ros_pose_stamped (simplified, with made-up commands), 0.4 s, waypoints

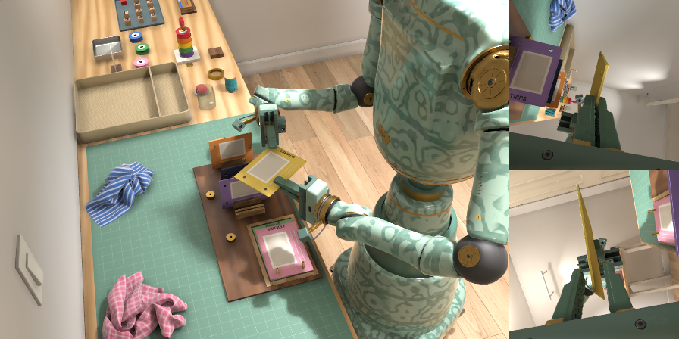R 415 -69 200, 17 98 -1, -1 -1 -100, 24. L 433 48 200, 58 -82 0, 1 1 100, 2. Base. Camera 678 912 1125, -15 -70 -70, -96 26 -5
right_pose: {position: {x: 0.4153, y: -0.0692, z: 0.2003}, orientation: {x: -0.707, y: 0.064, z: -0.060, w: 0.702}}
right_gripper: {position: 0.0242}
left_pose: {position: {x: 0.4331, y: 0.0478, z: 0.1997}, orientation: {x: 0.674, y: 0.218, z: 0.209, w: 0.675}}
left_gripper: {position: 0.0019}
base: {forward: 0.0000, left: 0.0000, turn_left: 0.000}

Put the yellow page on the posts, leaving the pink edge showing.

right_pose: {position: {x: 0.4081, y: -0.1022, z: 0.1975}, orientation: {x: -0.730, y: 0.062, z: -0.080, w: 0.676}}
left_pose: {position: {x: 0.4313, y: 0.0526, z: 0.1962}, orientation: {x: 0.668, y: 0.233, z: 0.224, w: 0.670}}
left_gripper: {position: 0.0000}
